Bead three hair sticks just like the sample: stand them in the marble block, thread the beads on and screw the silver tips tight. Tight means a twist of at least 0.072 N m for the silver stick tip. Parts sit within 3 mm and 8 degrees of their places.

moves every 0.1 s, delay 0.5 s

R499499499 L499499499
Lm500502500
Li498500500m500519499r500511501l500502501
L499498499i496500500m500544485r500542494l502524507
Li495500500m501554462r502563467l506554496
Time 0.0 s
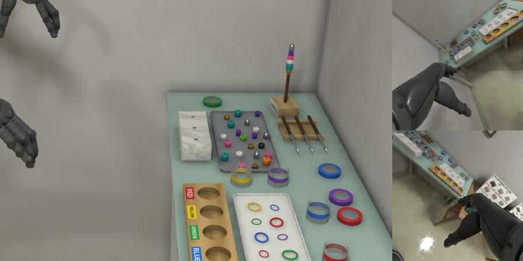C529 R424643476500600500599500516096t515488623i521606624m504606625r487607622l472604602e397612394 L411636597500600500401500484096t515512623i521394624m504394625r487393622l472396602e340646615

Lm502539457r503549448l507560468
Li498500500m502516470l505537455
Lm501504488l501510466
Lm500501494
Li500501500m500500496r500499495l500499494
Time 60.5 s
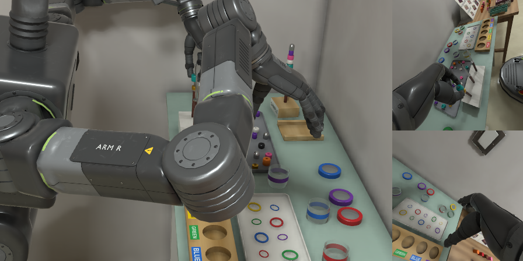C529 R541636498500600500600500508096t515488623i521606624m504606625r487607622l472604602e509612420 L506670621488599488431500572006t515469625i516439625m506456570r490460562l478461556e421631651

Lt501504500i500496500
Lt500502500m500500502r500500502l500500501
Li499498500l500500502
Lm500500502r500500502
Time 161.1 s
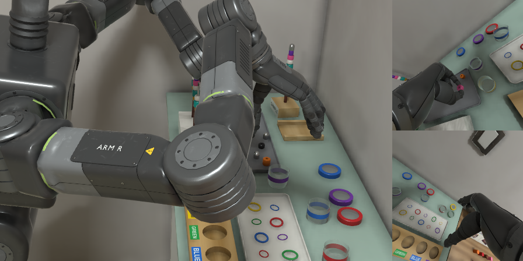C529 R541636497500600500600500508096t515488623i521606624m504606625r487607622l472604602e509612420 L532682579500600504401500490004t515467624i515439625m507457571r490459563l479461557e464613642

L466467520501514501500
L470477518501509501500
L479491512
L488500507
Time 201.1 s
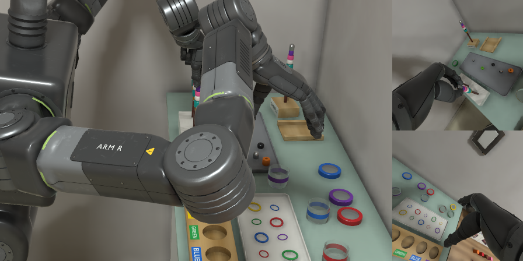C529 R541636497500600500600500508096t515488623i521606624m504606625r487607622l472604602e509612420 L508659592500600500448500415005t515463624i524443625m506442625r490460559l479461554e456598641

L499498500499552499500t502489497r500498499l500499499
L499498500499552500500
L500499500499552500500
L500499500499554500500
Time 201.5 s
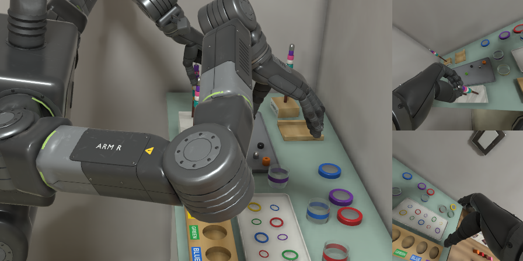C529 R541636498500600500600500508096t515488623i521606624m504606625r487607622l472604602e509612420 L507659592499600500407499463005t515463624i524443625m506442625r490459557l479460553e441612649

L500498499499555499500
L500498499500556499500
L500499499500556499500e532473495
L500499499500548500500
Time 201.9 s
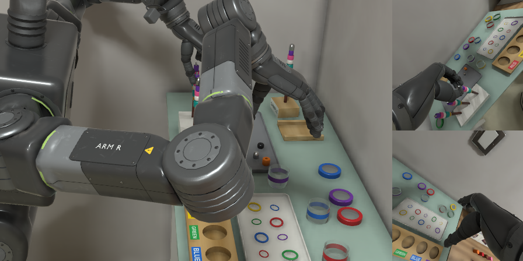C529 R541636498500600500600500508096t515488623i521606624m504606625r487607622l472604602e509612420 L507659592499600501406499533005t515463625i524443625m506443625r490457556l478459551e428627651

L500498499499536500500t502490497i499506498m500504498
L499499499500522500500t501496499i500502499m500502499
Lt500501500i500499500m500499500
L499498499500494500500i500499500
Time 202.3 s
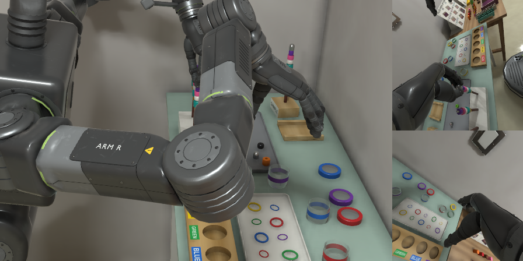C529 R541636498500600500600500508096t515488623i521606624m504606625r487607622l472604602e509612420 L507659593500600501460499592005t515463625i524443625m506443625r490457556l478459551e435621651

L499499499500480500500t500502500i499498500m500498500
L498499499500463500500t500502500i500498500m500497500
L498499499501452500500t500505500i500495500m500495500r500501501l500500501
L498498499500445500500t500505500r500502504l500500503
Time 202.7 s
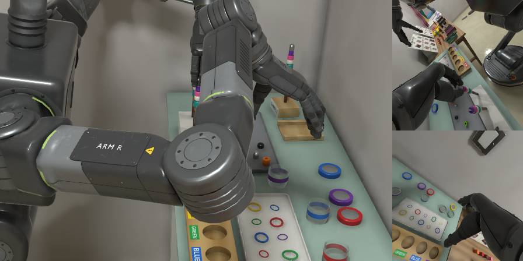C529 R541636497500600500600500508096t515488623i521606624m504606625r487607622l472604602e509612420 L508659593500600500503500600006t515464625i524442626m506442625r490457556l478459551e443616649

L499498498500445500500r500501503l500501503
L499498498500446500500r500501506l501502505
L499498498500447500500r500501505l501501503
L500499498500447499500r500500504l500500503
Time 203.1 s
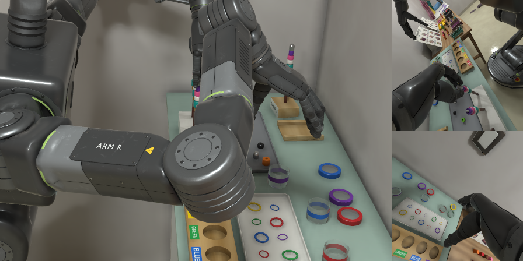C529 R541636498500600500600500508096t515488623i521606624m504606625r487607622l472604602e509612420 L507659593500600500471500596012t515466625i524439626m506439625r490457556l478459551e434622651

L500499498500448500500i500501500r500500502l500500502
L500499498500447500500r500500502e532470495
L501498498500445501500
L501498498501443500500l501500501
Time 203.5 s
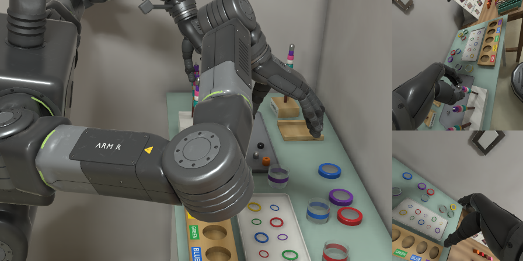C529 R541636498500600500600500508096t515488623i521606624m504606625r487607622l472604602e509612420 L507659593499600500414499551020t515471625i524436626m506436625r490459562l478460556e427628651

L500499498501443501500e559445474
L499499498501443501500
L499498499501442501500e553457464
L499499499501448501500t500493500i500506500m500505500e543467466
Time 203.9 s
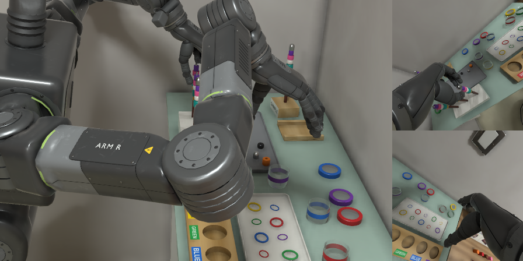C529 R541636498500600500600500508096t515488623i521606624m504606625r487607622l472604602e509612421 L507659592499600499402499482019t515471625i524436626m506436625r490459565l478460558e438618650

L500499499501457501500e529471471
L499499499501471501500t500493500i500507500m500505500
Lt500493500i500507500m500506500
L498499500500495501500t500499499i500507499m500501499
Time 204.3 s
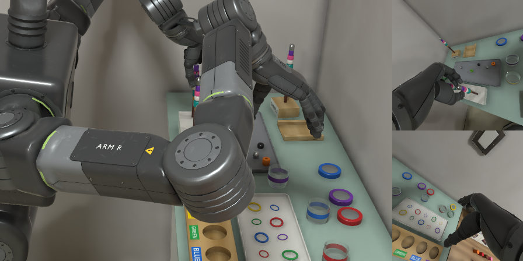C529 R541636497500600500600500508096t515488623i521606624m504606625r487607622l472604602e509612421 L508658592500600499441499419019t515471625i524437626m506436625r490459566l479460559e459600640

Lt501494498i499502499m500502499
L499499500500500500500t501489496i499502498m499504497r500500499l500500499
Lt501488496r500500497l500500497
L500499499500502500500i499503499m500505498
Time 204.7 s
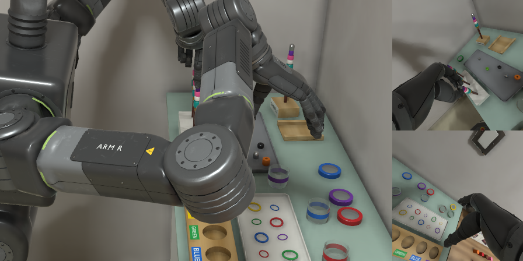C529 R541636497500600500600500508096t515488623i521606624m504606625r487607622l472604602e509612421 L508658592500600500487500401009t515465625i524442626m506440626r490459566l479460559e467592632

L499499499500511500500t501491497m500506498r500500497l501500498
L499499500500523500500r500500497l501499498e486504511
L498499500500537500500l501499498
L498499500499549500500r500500497l500500498
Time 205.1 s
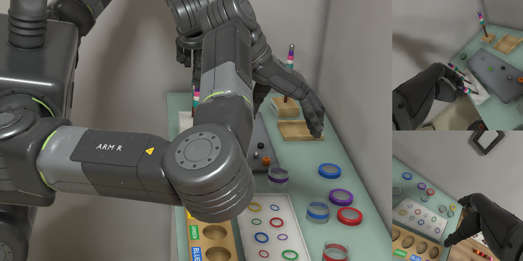C529 R541636497500600500600500508096t515488623i521606624m504606625r487607622l472604602e509612421 L508658592500600500491500400005t515463625i524445625m506441626r490459565l479460559e468592632

L498499500499555499500t500490497i499505498l500500498
L499498501500557499500t499489497r500499497l500500498e444545534
L499498501500557499500t499488496i498506497m500506497l500499498
L499499500500555499500i498506498
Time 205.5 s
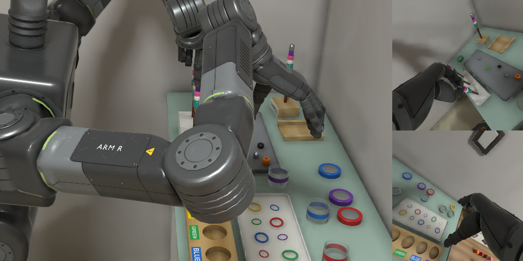C529 R541636497500600500600500508096t515488623i521606624m504606625r487607622l472604602e509612420 L508658592499600500471500404005t516463624i524445626m506441626r490459561l479460555e463594636

L499499499500553499500r499499499l500499499
L499498500500552499500t499488496
L499498500499553500500
L500498500499552500500r500499499
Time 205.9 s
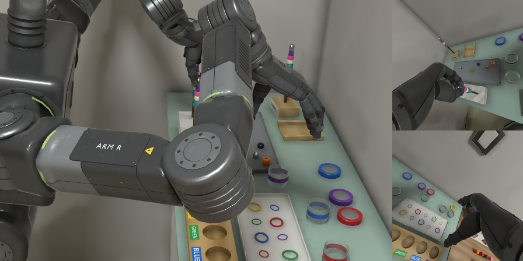C529 R541636498500600500600500508096t515488623i521606624m504606625r487607622l472604602e509612420 L507658592499600500414499449005t516463625i524445625m506441625r490459558l479460553e442610648

L500498500499552500500
L500498499499553500500
L500498499499554500500
L501499499499555500500
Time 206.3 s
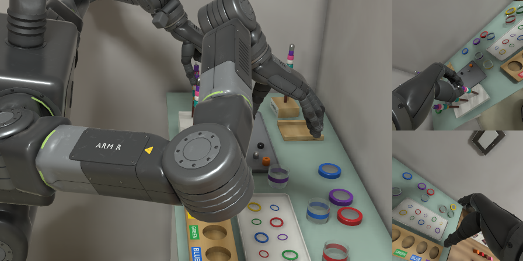C529 R541636498500600500600500508096t515488623i521606624m504606625r487607622l472604602e509612420 L507659592499600501402499519004t516463625i524445626m506442625r490458557l478458551e428626651

L501499499499552499500e533475494
L500498499499542499500t498488496
L499498499500529499500t499493498i499503499m500503499
L499498499500516500500t500499500i500501500m500501500
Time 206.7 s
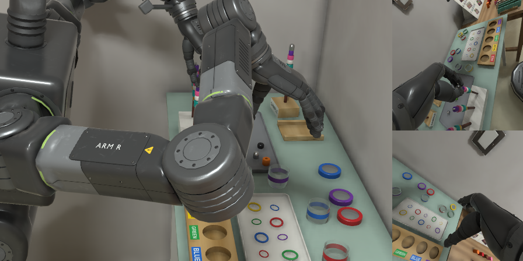C529 R541636498500600500600500508096t515488623i521606624m504606625r487607622l472604602e509612420 L507659593499600501438499579004t516463625i524445626m506441625r490457556l478458551e431624651

L499498499500501500500t501501500i500499500m500499500
L499499499501486500500t500501500i500498500m500499500
L498499499501470500500t500502500i500498500m500498500
L498499499500456500500t500502500i500497500m500497500
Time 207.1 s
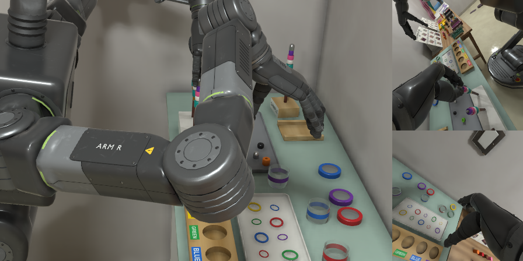C529 R541636497500600500600500508096t515488623i521606624m504606625r487607622l472604602e509612420 L508658593500600500497500600005t515463625i524445626m506441625r490457556l478458551e442617649

L498499499500446500500t500506499i500493499m500494499r500502502l500501502
L499499499500445500500t500505499m500496499r500501504l500501503
L499498498500445500500t499503500i500496500m500499500r500501503l501503504
L499499498500446500500r500501506l501501505
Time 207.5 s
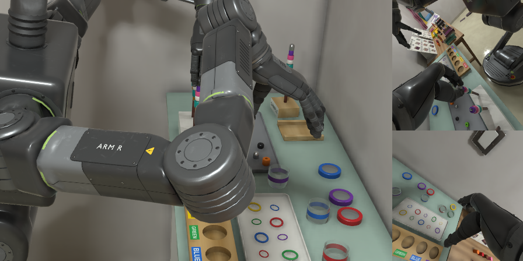C529 R541636498500600500600500508096t515488623i521606624m504606625r487607622l472604602e509612420 L508659593500600500494500600009t516465625i524443626m506440626r490457556l478458551e439619650

L499499498500447500500r500501505
L500499498500446500500m500501500r500500504l500500503
L500498498500446500500r500500502e525473497
L501499499500445500500r500500502l500500501
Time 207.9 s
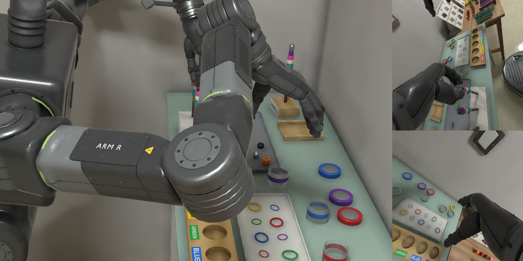C529 R541636498500600500600500508096t515488623i521606624m504606625r487607622l472604602e509612420 L507659593499600501431499572019t516470624i524436625m506435625r490459559l478459554e428627651

L501498499501444500500l500500501
L500500498501443501500e559449478
L500499498501442501500
L500499499501441501500e557456465
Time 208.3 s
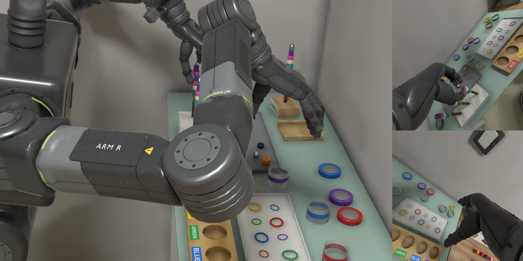C529 R541636498500600500600500508096t515488623i521606624m504606625r487607622l472604602e509612420 L507659592499600500400499508019t515470625i524436626m506436625r490460565l479461558e432624651

L500499499501441501500t500497500i500502500m500501500e550461463
L499499499501448501500t500494500i500506500m500505500e537465465
L499499499501460501500t500494500e523473472
L499498500501475501500t500494500i500506500m500505500
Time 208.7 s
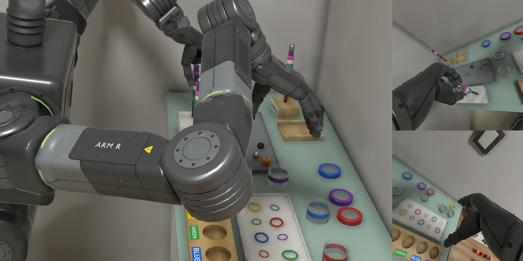C529 R541636498500600500600500508096t515488623i521606624m504606625r487607622l472604602e509612421 L507659592500600499422499438019t515470625i524436626m506436625r490460566l478461559e452606645

L499498500501488501500t500494500i500506500m500505500
Lt500499500i500503500m500505500
L499499499500500500500t501495498i499503499m500502499
Lt501490496i499504498m500502498r500500498l501500499
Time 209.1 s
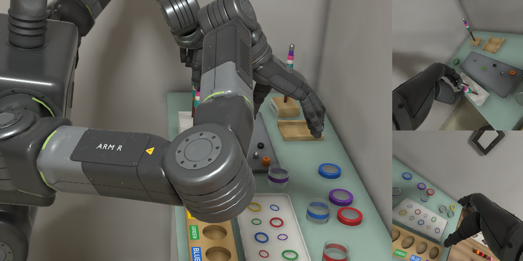C529 R541636497500600500600500508096t515488623i521606624m504606625r487607622l472604602e509612421 L508659592500600499483499401012t515466625i524439626m506439625r490460566l478461560e467592632

Lt501485495i498505498m500504497r500500497l501500497
L499499500500503500500i498506497r500500497
L499499500500513500500r500500497l501500497
L498499500499526500500t502488496r500500497
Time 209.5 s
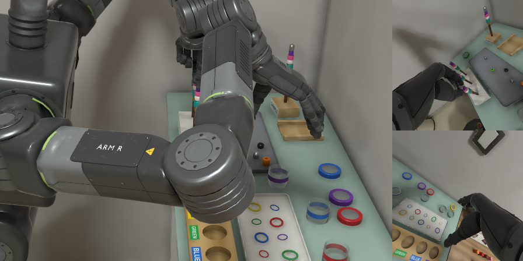C529 R541636497500600500600500508096t515488623i521606624m504606625r487607622l472604602e509612421 L508658592500600500500500400007t515465626i524443626m506443626r490460566l478461560e469591630

L498499500499540500500r500500497l501499498e473512522
L498499500500550499500r500500497l500500498
L498499500500556499500
L499498500500557500500t500488496r500499497l500500498
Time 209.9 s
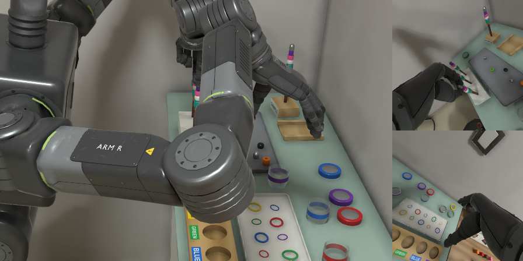C529 R541636497500600500600500508096t515488623i521606624m504606625r487607622l472604602e509612421 L508659592500600500498500400005t515462624i524443626m506442625r490460563l479461557e469591630

L499498500500556500500
L499498500500555499500
L499499500500554499500i499507498r499499499l500499499
L499499500500552499500
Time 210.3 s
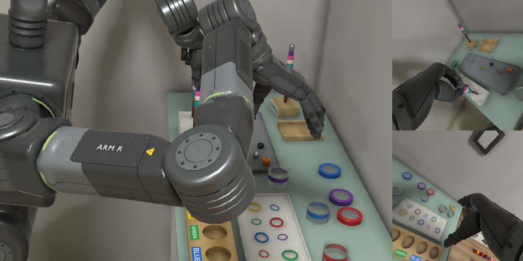C529 R541636497500600500600500508096t515488623i521606624m504606625r487607622l472604602e509612420 L508659592499600500444499417005t516462624i524442625m506442625r490460560l479460554e454600642

L499498500499551499500
L500498500499552500500m500505498r500499499l500499499
L500499500499553500500
L500499500500554500500
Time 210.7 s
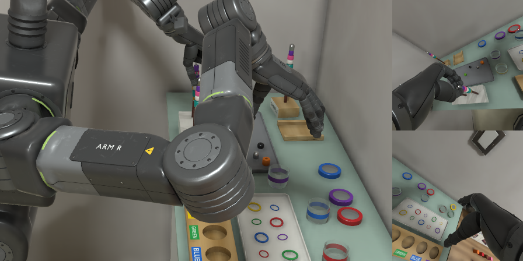C529 R541636498500600500600500508096t515488623i521606624m504606625r487607622l472604602e509612421 L507659592499600500402499479005t515462624i524443625m506442625r490459557l479460552e434620651

L500498499500555499500
L500498499500556499500e528476496
L500498499499551500500
L500498499499540500500t500489497r500499500
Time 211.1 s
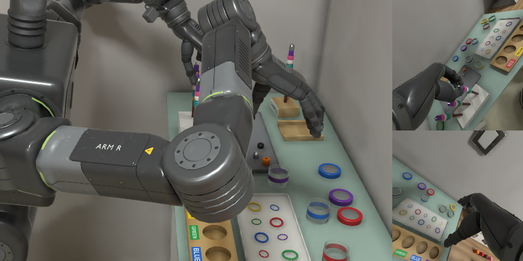C529 R541636498500600500600500508096t515488623i521606624m504606625r487607622l472604602e509612421 L507659593499600501412499547005t515462624i524443626m506442625r490458556l478459551e427628651

L499499499500526500500t500495498i499503499m500503499
L499499499500513499500t500500499i500499500m500499500r500501500
L499499499500498500500t500501500r500501500
L499499499500484500500t500501500i500498500m500498500
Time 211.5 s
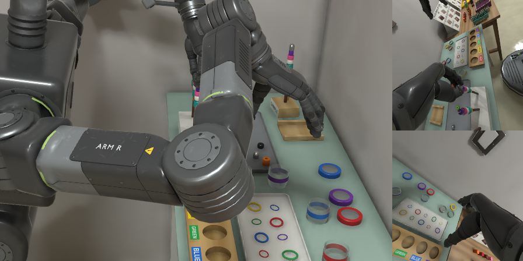C529 R541636498500600500600500508096t515488623i521606624m504606625r487607622l472604602e509612420 L508659593500600501467499594005t515462624i524443626m507442625r490458556l478458551e436620651

L498499499501468500500t500502500i500498500m500498500
L498499499501455500500t500503500i500497500m500496500
L498498499500447500500t500505500i500495500m500494500r500502502l500501501
L499498498500445500500i500497500m500497500r500501506l501502505
